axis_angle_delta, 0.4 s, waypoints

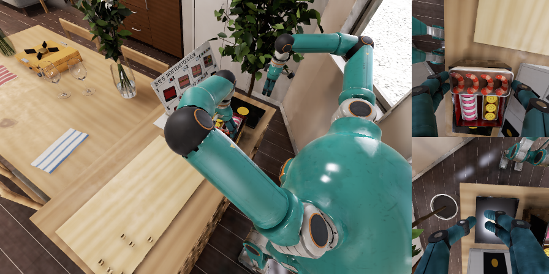R 429 -339 143, -1 0 -100, -23 97 0, 13, tips 0 -16 145, 12 15 147, -12 15 147. L 455 23 152, -1 0 -100, 98 21 -1, 110, tips 0 64 146, 12 -63 147, -12 -63 147. Base. Camera 184 463 777, 36 -49 -79, -77 -64 4

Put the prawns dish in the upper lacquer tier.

right position: 0.0 0.0 0.0; gripper: 1.3; thumb: 0.0 0.0 0.0; index: 0.0 0.0 0.0; middle: 0.0 0.0 0.0
left position: -0.4 -1.8 -0.9; rotation: -0.10 0.02 1.00 1.7; gripper: 9.5; thumb: 0.0 -0.8 0.2; index: 0.0 0.6 0.2; middle: 0.0 0.6 0.1
base: 0.0 0.0 0.0
